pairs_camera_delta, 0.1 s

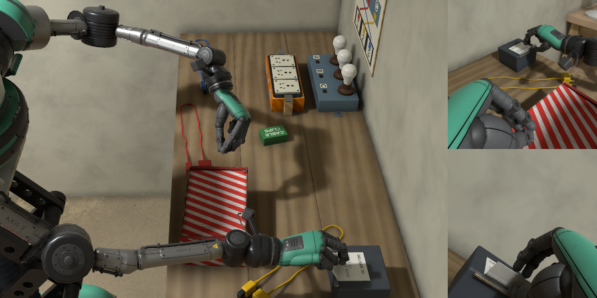R 233 238 1331, 70 53 48, 71 -55 -44, 16, tips 15 31 126, 23 63 124, 6 62 124, -10 41 61, -21 40 55. L 0 -4 1490, -29 95 11, -88 -31 36, 0, tips 15 -41 124, 23 -50 125, 7 -50 125, -10 -41 61, -21 -40 55. Base. Camera 1155, 0 -75 -66

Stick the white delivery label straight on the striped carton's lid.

R: position x=+25 y=-24 z=-21 rotation rx=+0.0 ry=+0.2 rz=-0.3 grip=-15 thumb thumb_x=+1 thumb_y=+15 thumb_z=-4 index index_x=+0 index_y=-1 index_z=+0 middle middle_x=+0 middle_y=-1 middle_z=+0 ring ring_x=+0 ring_y=+0 ring_z=-1 little little_x=+0 little_y=+0 little_z=+0 | L: position x=+2 y=+1 z=+1 rotation rx=+0.0 ry=-0.1 rz=+0.1 thumb thumb_x=+0 thumb_y=-3 thumb_z=-1 index index_x=-1 index_y=+2 index_z=-1 middle middle_x=+0 middle_y=+2 middle_z=-1 ring ring_x=+0 ring_y=+0 ring_z=+1 little little_x=+1 little_y=+1 little_z=+1
